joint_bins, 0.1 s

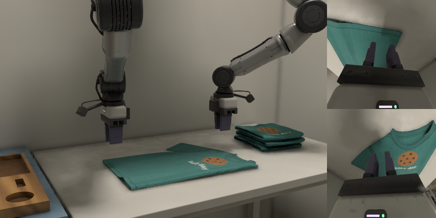R joints -28 30 -41 99 2 -60 -41, 81 -205 97, 0 0 -100, -100 1 0, 19. L joints -39 4 -11 99 -5 -60 -77, 85 188 96, 0 0 -100, 100 -1 0, 29. Torso joints 712. Base. Camera -975 529 385, 89 -43 -18, -43 -90 0

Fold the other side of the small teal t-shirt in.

130 125 127 119 127 134 128 117 131 128 128 119 128 134 129 119 128 128 128 128
